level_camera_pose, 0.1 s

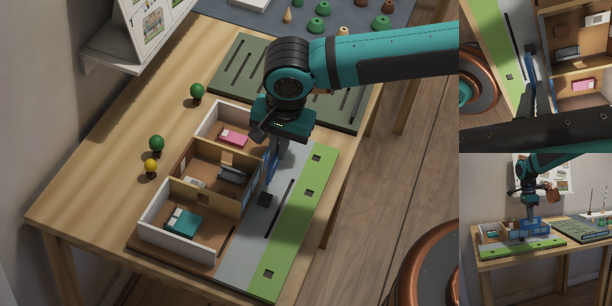R 138 944 831, 2 100 6, -92 0 38, 5. Camera 1830, 4 75 66, 100 -5 0
R535736458502600506408500538005

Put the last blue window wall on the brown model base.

R525734443502600507408500539000
